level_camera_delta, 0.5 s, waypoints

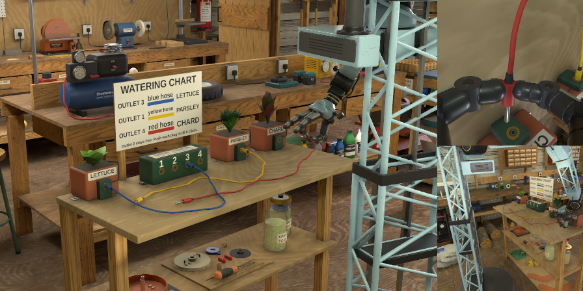R 351 663 2480, -54 78 -32, -67 -62 -41, 6, tips 0 -17 156, 30 94 177, 0 12 159, -30 99 175. Base. Camera 735, 0 27 96, 100 0 0

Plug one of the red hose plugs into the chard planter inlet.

R448529539493476508494t500519488i500501499m500469477r500500500 B500500500
